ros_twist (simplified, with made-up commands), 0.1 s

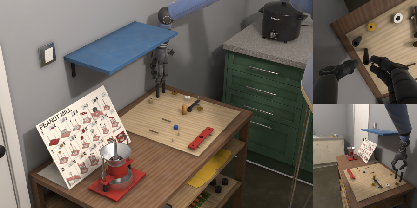R 736 -802 925, 14 7 -99, -46 89 0, 30, tips 0 -27 176, 15 25 178, -15 25 178. Base. Camera 715 1521 2129, 1 -86 -51, -100 0 -1

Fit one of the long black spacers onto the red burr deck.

twist: {linear: {x: 0.002, y: -0.002, z: -0.044}, angular: {x: 0.00, y: 0.00, z: 0.00}}
gripper: {position: 0.030}
thumb: {thumb_x: 0.000, thumb_y: 0.000, thumb_z: 0.000}
index: {index_x: 0.000, index_y: 0.000, index_z: 0.000}
middle: {middle_x: 0.000, middle_y: 0.000, middle_z: 0.000}
cmd_vel: {linear: {x: 0.000, y: 0.000}, angular: {z: 0.00}}
